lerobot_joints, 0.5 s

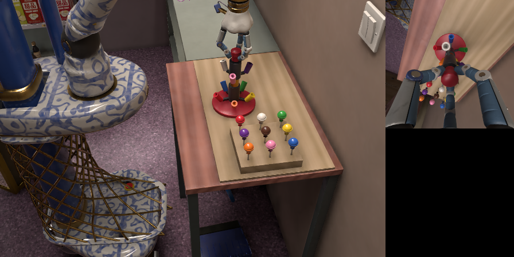R joints 44 35 62 96 -32 70 20, 518 -1 212, -1 0 -100, 100 9 -1, 23, tips 0 -19 146, 16 9 146, -17 12 146. Torso joints 543. Base. Camera 390 -1074 916, -1 73 -69, 100 -2 -4
{"j1.pos": 43.7, "j2.pos": 34.8, "j3.pos": 61.6, "j4.pos": 96.1, "j5.pos": -32.1, "j6.pos": 69.8, "j7.pos": 20.3, "grip.pos": 16, "thumb_x.pos": 0.0, "thumb_y.pos": -18.9, "thumb_z.pos": 145.8, "index_x.pos": 16.2, "index_y.pos": 9.0, "index_z.pos": 145.6, "middle_x.pos": -17.4, "middle_y.pos": 11.8, "middle_z.pos": 145.7, "t1.pos": 543.1, "forward.pos": 0.0, "left.pos": 0.0, "turn_left.pos": 0.0}

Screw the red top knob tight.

{"j1.pos": 36.2, "j2.pos": 28.5, "j3.pos": 48.1, "j4.pos": 95.9, "j5.pos": -22.1, "j6.pos": 66.5, "j7.pos": 74.4, "grip.pos": 6, "thumb_x.pos": 0.0, "thumb_y.pos": -4.8, "thumb_z.pos": 139.2, "index_x.pos": -3.3, "index_y.pos": 0.0, "index_z.pos": 133.9, "middle_x.pos": -1.0, "middle_y.pos": -0.9, "middle_z.pos": 135.7, "t1.pos": 543.5, "forward.pos": 0.1, "left.pos": -0.1, "turn_left.pos": 0.0}
